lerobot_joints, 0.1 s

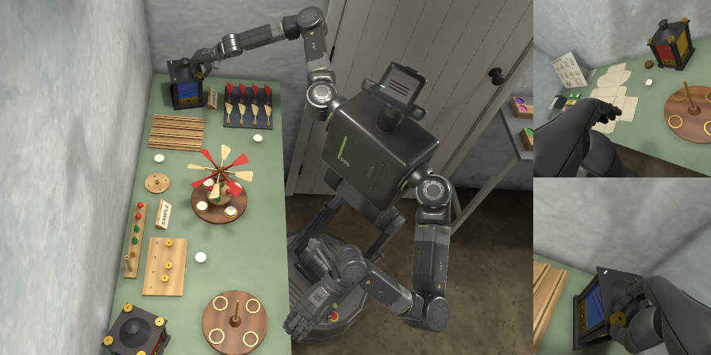R joints 76 133 -105 95 64 -26 47, 72 -778 179, 6 -10 -99, 46 -88 12, 16, tips 16 31 124, 24 61 125, 6 63 125, -10 40 59, -21 40 54. L joints 56 40 -37 116 44 -102 46, 483 203 287, 0 0 -100, -100 0 0, 96, tips 15 12 123, 21 -106 124, 4 -106 125, -13 -107 122, -28 -104 102. Torso joints 364. Base. Camera 939 374 1521, -45 -37 -81, -74 67 10
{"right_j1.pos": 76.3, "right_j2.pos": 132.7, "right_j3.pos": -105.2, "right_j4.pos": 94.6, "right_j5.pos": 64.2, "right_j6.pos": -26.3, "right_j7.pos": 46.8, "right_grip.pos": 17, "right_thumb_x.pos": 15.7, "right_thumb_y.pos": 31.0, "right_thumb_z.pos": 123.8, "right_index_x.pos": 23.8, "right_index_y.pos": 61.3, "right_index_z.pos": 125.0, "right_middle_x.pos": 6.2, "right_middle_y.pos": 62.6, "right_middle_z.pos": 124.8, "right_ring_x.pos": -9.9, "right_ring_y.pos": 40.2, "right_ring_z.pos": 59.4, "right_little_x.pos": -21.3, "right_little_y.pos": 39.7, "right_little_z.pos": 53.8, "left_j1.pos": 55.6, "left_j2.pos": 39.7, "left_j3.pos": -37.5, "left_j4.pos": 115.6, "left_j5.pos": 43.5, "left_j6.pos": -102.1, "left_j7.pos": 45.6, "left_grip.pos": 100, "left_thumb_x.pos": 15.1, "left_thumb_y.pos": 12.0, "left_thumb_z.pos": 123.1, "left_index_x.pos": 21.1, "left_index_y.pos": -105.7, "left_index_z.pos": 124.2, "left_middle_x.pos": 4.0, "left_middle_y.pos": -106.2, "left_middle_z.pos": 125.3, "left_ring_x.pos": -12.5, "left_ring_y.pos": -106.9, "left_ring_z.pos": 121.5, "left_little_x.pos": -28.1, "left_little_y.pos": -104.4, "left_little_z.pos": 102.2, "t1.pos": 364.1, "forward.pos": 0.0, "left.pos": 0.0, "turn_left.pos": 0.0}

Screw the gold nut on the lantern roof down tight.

{"right_j1.pos": 77.8, "right_j2.pos": 132.7, "right_j3.pos": -105.1, "right_j4.pos": 95.2, "right_j5.pos": 60.5, "right_j6.pos": -29.1, "right_j7.pos": 51.1, "right_grip.pos": 1, "right_thumb_x.pos": 17.2, "right_thumb_y.pos": 53.0, "right_thumb_z.pos": 116.3, "right_index_x.pos": 21.9, "right_index_y.pos": 51.2, "right_index_z.pos": 121.6, "right_middle_x.pos": 5.7, "right_middle_y.pos": 52.3, "right_middle_z.pos": 120.6, "right_ring_x.pos": -10.0, "right_ring_y.pos": 41.2, "right_ring_z.pos": 57.2, "right_little_x.pos": -21.4, "right_little_y.pos": 40.8, "right_little_z.pos": 51.8, "left_j1.pos": 55.7, "left_j2.pos": 39.7, "left_j3.pos": -37.5, "left_j4.pos": 115.6, "left_j5.pos": 43.5, "left_j6.pos": -102.1, "left_j7.pos": 45.7, "left_grip.pos": 100, "left_thumb_x.pos": 15.1, "left_thumb_y.pos": 12.0, "left_thumb_z.pos": 123.1, "left_index_x.pos": 21.1, "left_index_y.pos": -105.7, "left_index_z.pos": 124.2, "left_middle_x.pos": 4.0, "left_middle_y.pos": -106.2, "left_middle_z.pos": 125.3, "left_ring_x.pos": -12.5, "left_ring_y.pos": -106.9, "left_ring_z.pos": 121.5, "left_little_x.pos": -28.1, "left_little_y.pos": -104.4, "left_little_z.pos": 102.2, "t1.pos": 364.1, "forward.pos": 0.1, "left.pos": 0.1, "turn_left.pos": 0.0}
